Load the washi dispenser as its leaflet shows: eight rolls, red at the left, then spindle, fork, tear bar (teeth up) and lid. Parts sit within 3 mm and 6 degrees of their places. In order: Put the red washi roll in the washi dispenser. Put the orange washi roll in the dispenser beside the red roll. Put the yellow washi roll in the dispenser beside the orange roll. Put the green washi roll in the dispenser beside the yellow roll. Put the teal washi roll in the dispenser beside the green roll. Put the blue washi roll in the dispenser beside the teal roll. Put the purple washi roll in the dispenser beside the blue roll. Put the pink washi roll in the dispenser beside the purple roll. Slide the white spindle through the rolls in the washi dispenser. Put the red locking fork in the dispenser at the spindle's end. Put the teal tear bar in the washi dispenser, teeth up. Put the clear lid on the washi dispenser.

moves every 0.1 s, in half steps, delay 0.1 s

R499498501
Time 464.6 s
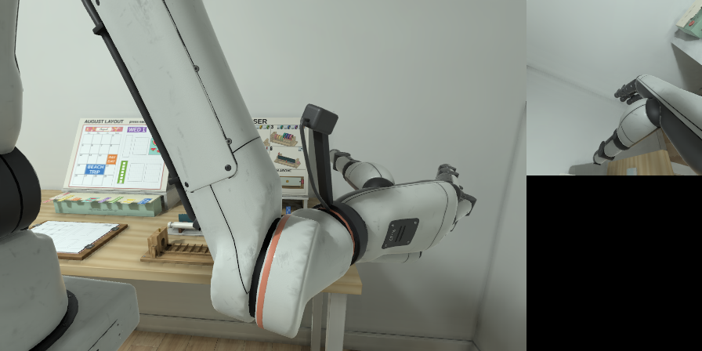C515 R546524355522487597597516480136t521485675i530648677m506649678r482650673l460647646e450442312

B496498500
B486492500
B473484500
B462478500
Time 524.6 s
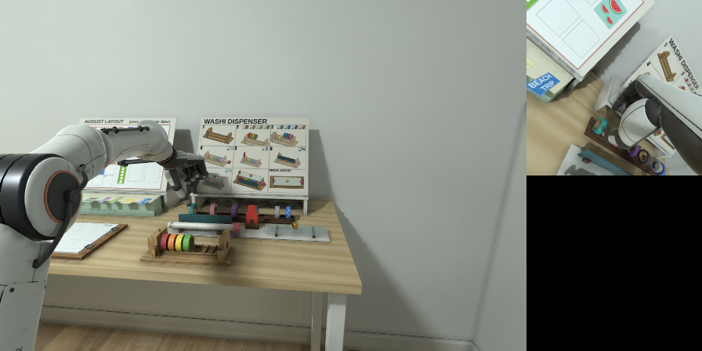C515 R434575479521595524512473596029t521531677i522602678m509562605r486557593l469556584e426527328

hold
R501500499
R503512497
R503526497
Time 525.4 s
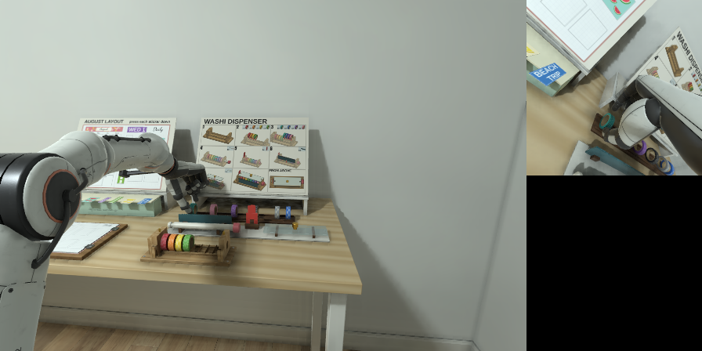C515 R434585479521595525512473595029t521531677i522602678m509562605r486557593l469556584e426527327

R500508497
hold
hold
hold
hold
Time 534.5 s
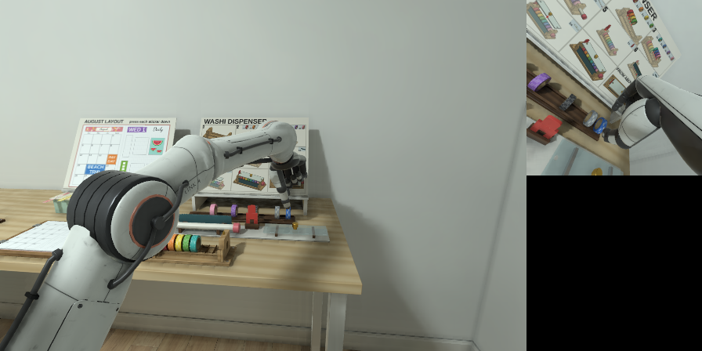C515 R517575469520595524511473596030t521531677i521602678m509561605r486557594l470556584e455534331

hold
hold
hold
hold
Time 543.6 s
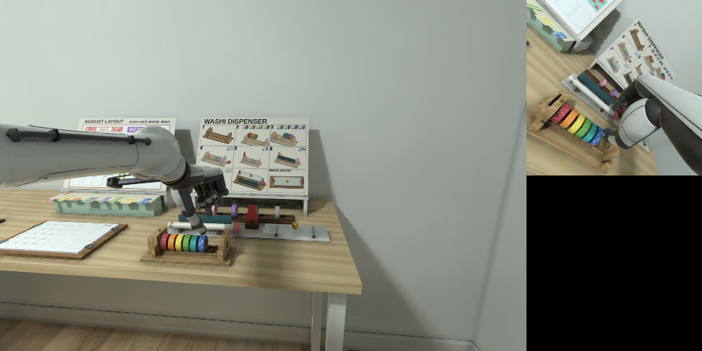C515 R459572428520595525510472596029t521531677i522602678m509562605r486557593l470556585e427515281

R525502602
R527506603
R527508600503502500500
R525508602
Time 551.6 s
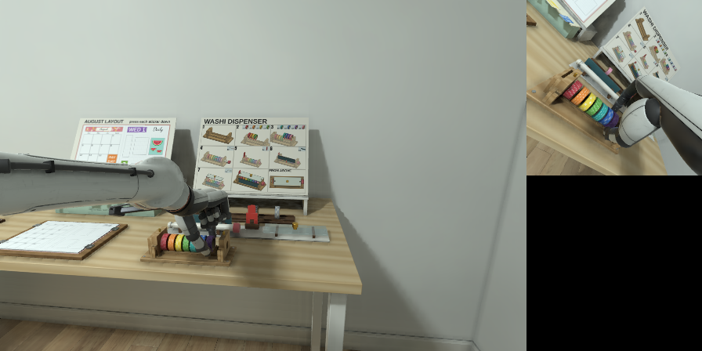C515 R461586416521594525510472595025t521534677i522597679m510564589r485560579l469560573e424516269

Rt500497500i500502500
Rt500496500i500505500m500499506r500500504l501497503
Rt501498500m499499508r500498505l500498504
Ri500502500m499499508r500497510l501497508
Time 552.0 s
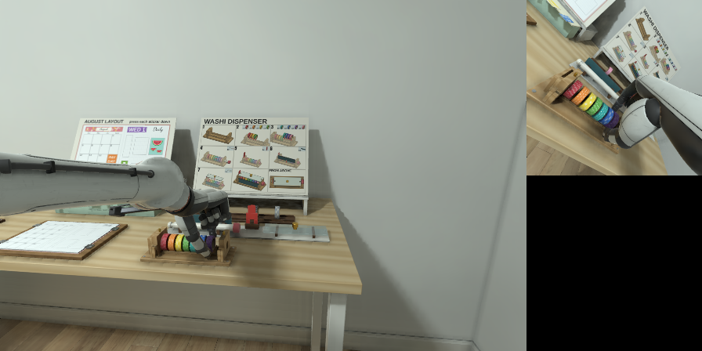C515 R461586416521594525510472595030t521531677i522601679m509563594r485560583l469557575e424516269

Rm499500509l501500505
R500490500m500500508r500500505l501500503
R500476500m500498505r500500503l501500502
R499458501m500500503r500500503l500500502
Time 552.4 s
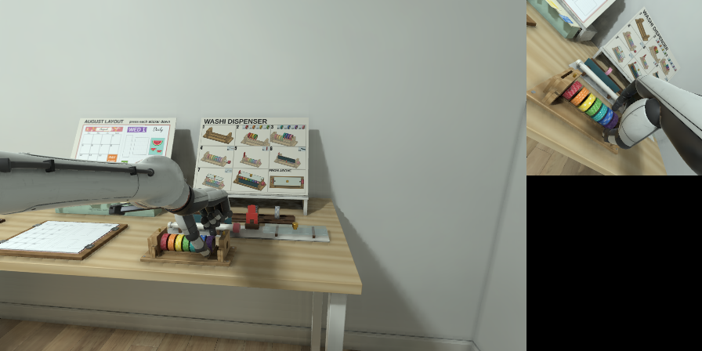C515 R461584416521594525510472595030t521531677i522602679m509562603r485558590l469557581e424516268

R499444507m500500502r500500503l500500502
R496446530499500499500r500500503l500500502
R490462561
R487480589497502497500
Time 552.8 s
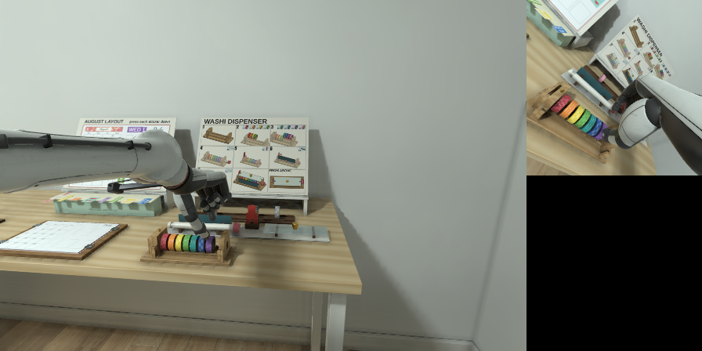C515 R460573423522594525510473596030t521531677i522602679m509562605r486557594l469556583e426515274

R483492602499502496500l501499501
R483500605
R483504605501500496500
R481508606500500494500
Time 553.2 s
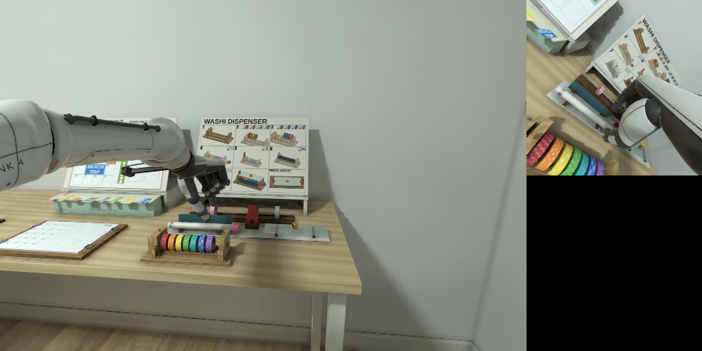C515 R456573446524595522511475596030t521531677i522602679m509562605r486557594l470556584e430516296

R481508606501502496500
R483508605501502496500
R484506600
R487504583503500497500
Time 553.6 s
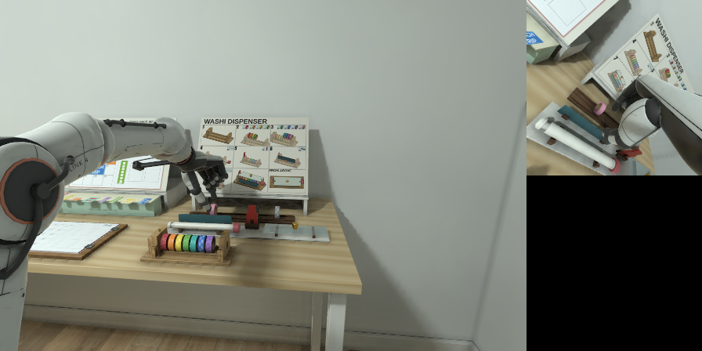C515 R453575469527594519511477597030t521531677i522602679m509562605r486557594l470555584e431523320

R491502557503500497500
R494498531
R500498511
hold
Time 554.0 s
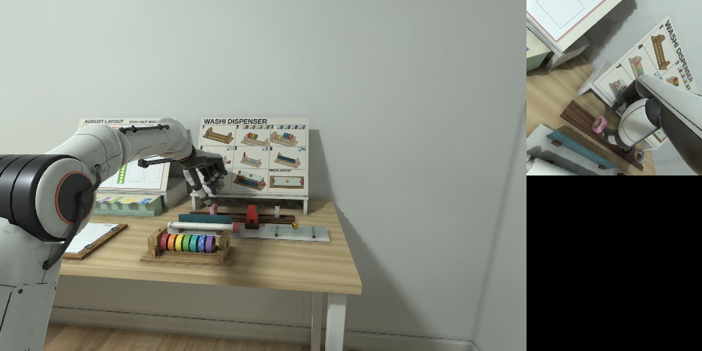C515 R451575477528594519511477597030t521531677i522602679m509562605r486557594l470555584e430527329

hold
hold
hold
hold
hold
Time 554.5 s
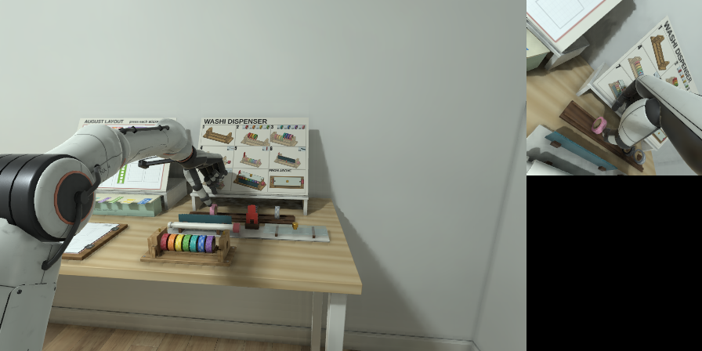C515 R451575477528594520511476596030t521531677i522602679m509562605r486557594l470555584e430527328

hold
R501512499
R503528497
R503538497
R500538497501502499500
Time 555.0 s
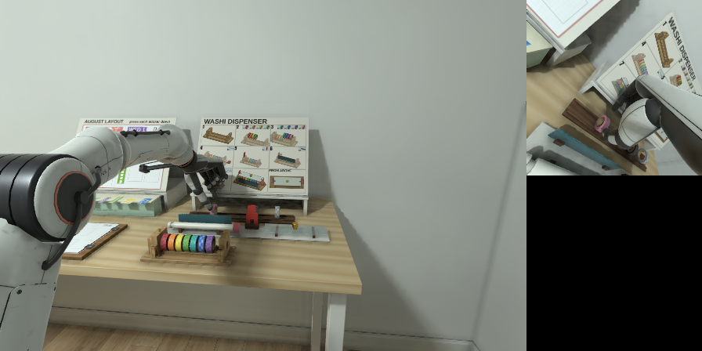C515 R452581477528594520511476596030t521531677i522602679m509562605r486557594l470555584e430527328

R500532497
R499522499
R501508499
hold
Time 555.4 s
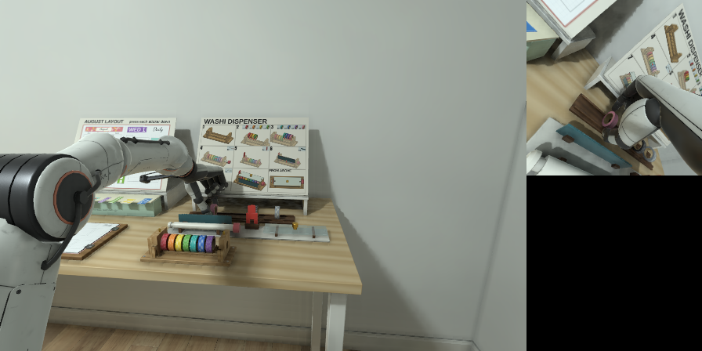C515 R452586477529594520512476596030t521531677i522602679m509562605r486557594l470555584e430527328

hold
R500498497
Rt500503500i499496500
Rt500505500i499493500
Rt500505500
Rt500505500i500493499
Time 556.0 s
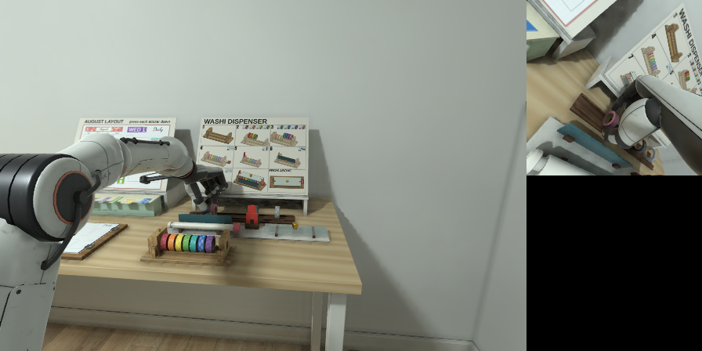C515 R452586477529594520512476596024t521534677i521598679m509562605r486557594l470555584e430527328

Rt500502500
Rt500507498i501490497m500500498r500500497l501500498
Rt501513497i502485497m500500495r500500496l501501496
Rt501516496i502484496r500500496
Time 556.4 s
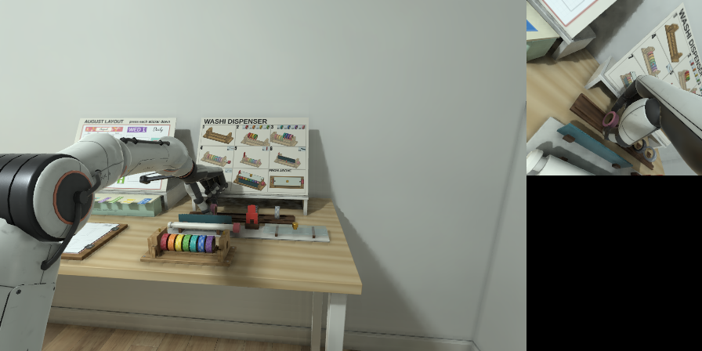C515 R452586477529594520512476596022t521535677i521595678m509562604r486557593l470556583e430527328

R501496499m500500495r500500496l501501496
R501484499m500500496r500500496l501501497
R503470494m500500496r500501496l501501497
R507452476m500500496r500501496l500501497
